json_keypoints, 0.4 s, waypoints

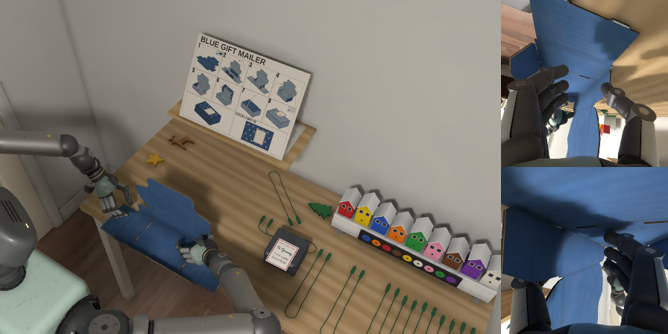R 560 -82 820, 35 77 -53, -93 34 -12, 56, tips 0 -38 146, 23 35 147, 0 36 146, -23 36 146. L 533 190 849, 4 -58 -81, 96 24 -13, 45, tips 0 32 145, 23 -30 147, 0 -30 146, -23 -30 146. Base. Camera -123 -682 2243, 57 32 -75, 52 -85 3
{"right": {"points": [518.4, -174.6, 883.5, 595.4, -94.7, 824.1, 524.8, -69.1, 815.3], "thumb": [0.0, -37.7, 145.8], "index": [23.0, 34.5, 146.9], "middle": [0.0, 35.7, 146.1], "ring": [-23.0, 35.7, 146.3]}, "left": {"points": [528.7, 259.4, 946.5, 564.3, 197.8, 844.7, 501.9, 182.3, 852.8], "thumb": [0.0, 32.3, 144.8], "index": [23.0, -30.3, 146.5], "middle": [0.0, -30.2, 146.3], "ring": [-23.0, -30.3, 146.4]}, "base": [0.0, 0.0, 0.000]}

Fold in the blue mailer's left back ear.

{"right": {"points": [515.5, -174.0, 867.6, 592.5, -95.2, 807.6, 524.5, -70.0, 798.0], "thumb": [0.0, -34.7, 144.8], "index": [23.0, 42.6, 148.8], "middle": [0.0, 36.0, 146.2], "ring": [-23.0, 35.8, 146.2]}, "left": {"points": [568.9, 243.4, 926.3, 602.4, 175.8, 827.6, 538.9, 165.6, 834.2], "thumb": [0.0, 32.3, 144.9], "index": [23.0, -30.5, 145.7], "middle": [0.0, -30.0, 146.4], "ring": [-23.0, -30.6, 146.5]}, "base": [0.0, 0.1, 0.000]}
